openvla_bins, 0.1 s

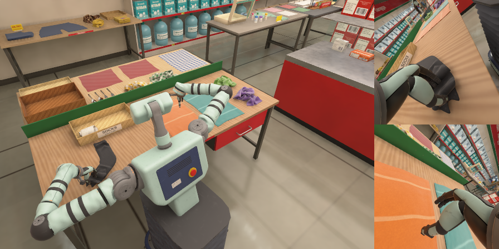R -48 -154 1608, 0 77 64, 9 -64 76, 59, tips 13 3 104, 18 75 106, 3 75 106. L -529 304 1251, 0 77 64, -35 60 -72, 30, tips 13 -18 104, 18 -61 106, 4 -61 105. Base. Camera 1814, 0 -77 -64

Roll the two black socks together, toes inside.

128 128 128 128 128 128 189 128 128 128 128 128 128 128 128 128 128 129 128 128 128 128 96 128 128 128 128 128 128 128 128 128 128 128 128
